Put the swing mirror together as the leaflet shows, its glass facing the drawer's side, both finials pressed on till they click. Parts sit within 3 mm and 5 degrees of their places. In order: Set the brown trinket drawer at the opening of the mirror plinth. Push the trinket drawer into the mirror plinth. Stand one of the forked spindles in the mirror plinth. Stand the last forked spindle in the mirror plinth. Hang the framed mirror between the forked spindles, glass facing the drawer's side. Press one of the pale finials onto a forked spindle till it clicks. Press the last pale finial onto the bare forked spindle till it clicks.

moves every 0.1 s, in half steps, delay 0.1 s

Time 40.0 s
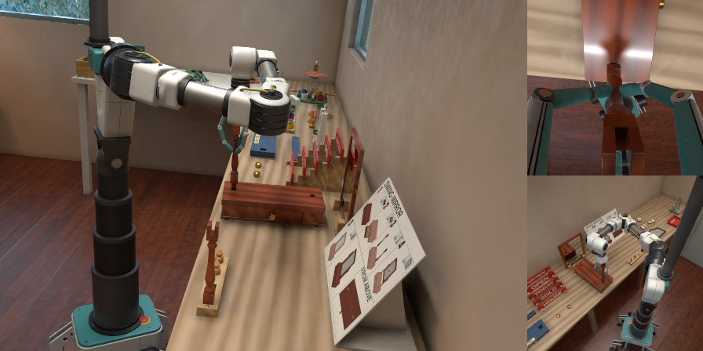C523 R487644629500600500453500412009t500490698i510506699m490506699e506587544

R497508500t500516494i472484485m530487485
R497508500
R496508502
R496508502
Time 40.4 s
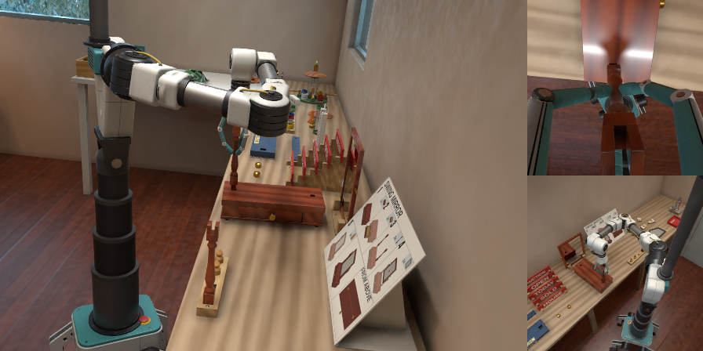C523 R487646629500600500453500412009t500490698i511505699m491507699e506587544

R499508504497500500500i470486485m527486486
R501512506496500502500
R497498500499500502500
hold
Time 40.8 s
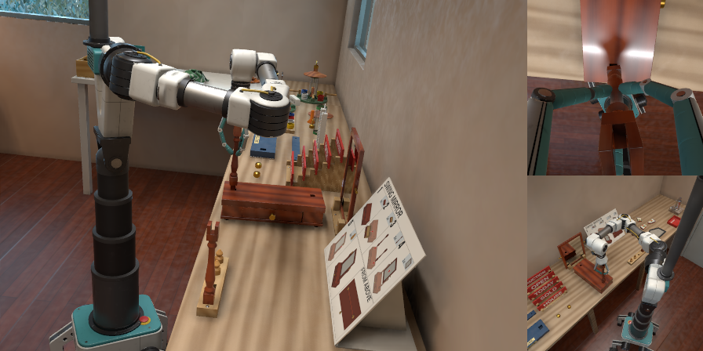C523 R487646629500600499453499412009t500490698i511505699m491507698e506587545

hold
Ri470487486m526485487
hold
hold
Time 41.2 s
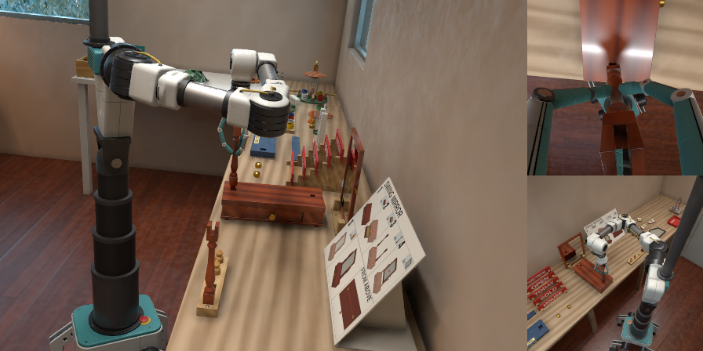C523 R487646629499600500453499412009t500490698i511505699m491507698e506587544

R496494502497500500500
R496488502
hold
hold
